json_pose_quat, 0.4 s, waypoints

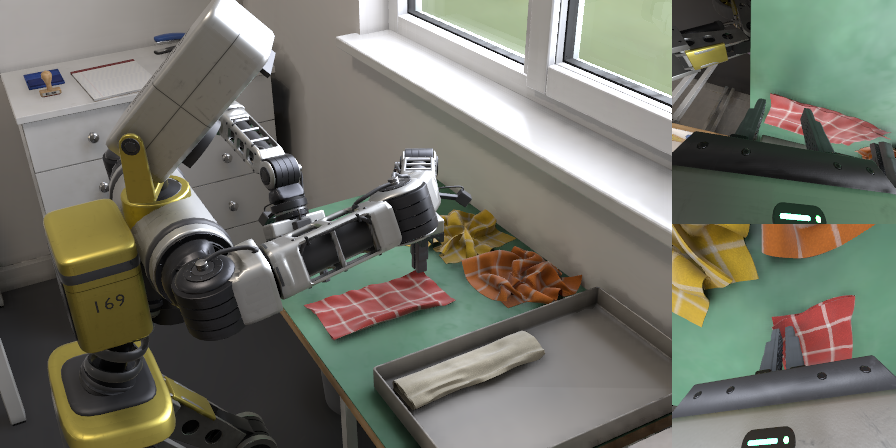R 510 15 38, 0 0 -100, -8 -100 0, 6. L 302 60 44, 0 -53 -85, 100 7 -5, 50. Base. Camera -151 -1078 875, 35 79 -50, 90 -44 -5
{"right": {"position": [0.510, 0.015, 0.038], "rotation": [0.002, 0.999, -0.041, 0.002], "gripper": 0.006}, "left": {"position": [0.302, 0.060, 0.044], "rotation": [0.185, 0.651, 0.707, -0.203], "gripper": 0.050}, "base": [0.000, 0.000, 0.000]}

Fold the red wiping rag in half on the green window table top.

{"right": {"position": [0.502, 0.002, 0.062], "rotation": [0.001, 0.996, -0.087, -0.001], "gripper": 0.020}}
